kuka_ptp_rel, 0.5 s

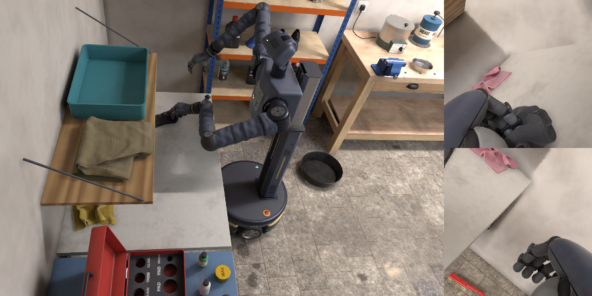R joints 14 120 -48 127 52 -10 55, 394 -441 895, 9 1 -100, 99 10 9, 55, tips 15 12 124, 21 82 125, 4 82 125, -13 82 122, -27 84 109. L joints 72 12 -101 103 11 -68 87, 518 -113 823, 31 -14 -94, -85 39 -34, 5, tips 16 -41 121, 20 -61 125, 4 -61 124, -13 -60 122, -28 -62 109. Torso joints 630. Base. Camera 598 1382 2204, -17 -66 -73, -99 10 13

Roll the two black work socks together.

L: PTP_REL {A1 -0.01, A2 -0.09, A3 0.05, A4 -0.34, A5 0.05, A6 0.24, A7 -0.10}
L: GRIP(5.8)
L: SET_thumb({thumb_x -0.6, thumb_y 5.7, thumb_z 2.4})
L: SET_index({index_x 0.3, index_y -1.3, index_z 0.7})
L: SET_middle({middle_x -0.9, middle_y 1.1, middle_z 0.7})
L: SET_ring({ring_x 0.0, ring_y 3.8, ring_z 0.0})
L: SET_little({little_x 0.3, little_y 4.0, little_z 0.0})
